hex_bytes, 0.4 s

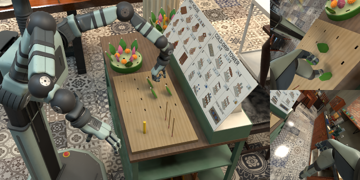R -115 776 589, 0 100 0, 97 0 -24, 81, tips 13 -10 103, 18 89 104, 3 90 105, -11 90 102. L 122 1091 1260, 40 91 8, 90 -40 16, 24, tips 12 -21 104, 19 -58 105, 5 -57 105, -8 -34 55. Base. Camera 1214, -1 68 73, 100 2 0

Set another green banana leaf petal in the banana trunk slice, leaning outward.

7FE8008008008008000008008008008008008008008008008008008006978208957F9832794B2F800800800800800800800800800800800800800800800
